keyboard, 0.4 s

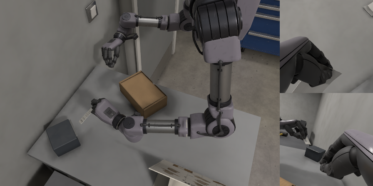R -186 850 863, -11 74 -66, -61 -57 -54, 0, tips 15 41 124, 21 51 125, 5 49 125, -12 41 60, -27 39 55. L -230 849 611, -64 57 51, 45 82 -36, 0, tips 15 -43 122, 21 -52 125, 5 -54 124, -12 -42 56, -28 -40 51. Base. Camera 1012, -4 78 62, 100 5 0

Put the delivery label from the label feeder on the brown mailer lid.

B -39 -78 10.0
